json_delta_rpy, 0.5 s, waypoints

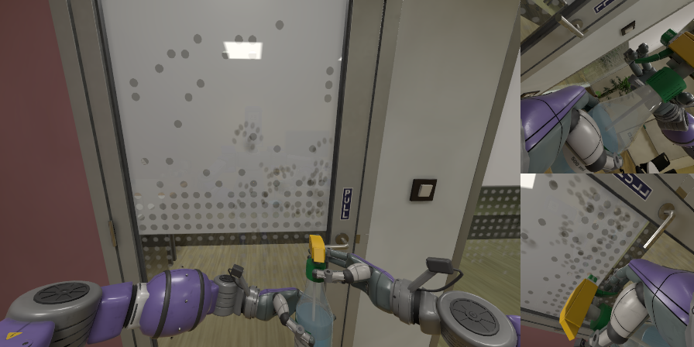R 515 -48 372, 1 100 -1, 97 -2 -24, 71, tips 15 4 125, 24 89 125, 6 92 125, -10 40 66. L 466 -52 263, -63 -78 2, -76 62 18, 61, tips 14 -11 124, 20 -89 127, 4 -86 125, -13 -88 121. Base. Head 10 12. Camera 168 16 645, 96 17 -21, 17 -98 0

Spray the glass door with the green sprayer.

{"right": {"position": {"x": -1.7, "y": 5.5, "z": -0.4}, "grip": 0.25, "thumb": {"thumb_x": 2.1, "thumb_y": 38.0, "thumb_z": -6.0}, "index": {"index_x": -0.8, "index_y": -19.4, "index_z": -0.9}, "middle": {"middle_x": -0.8, "middle_y": -18.7, "middle_z": -2.6}, "ring": {"ring_x": 0.0, "ring_y": 0.0, "ring_z": -2.9}}, "left": {"position": {"x": -1.3, "y": 4.3, "z": 0.9}, "rotation": {"roll": 0.1, "pitch": -0.3, "yaw": -0.1}, "grip": 0.48, "thumb": {"thumb_x": 3.7, "thumb_y": -48.9, "thumb_z": -15.8}, "index": {"index_x": -0.1, "index_y": 21.8, "index_z": -0.2}, "middle": {"middle_x": 1.0, "middle_y": 21.0, "middle_z": -4.8}, "ring": {"ring_x": 0.7, "ring_y": 8.0, "ring_z": -0.4}}, "base": {"forward": 0.1, "left": 0.3, "turn_left": 0.0}, "head": {"pan": 0.0, "tilt": 0.1}}
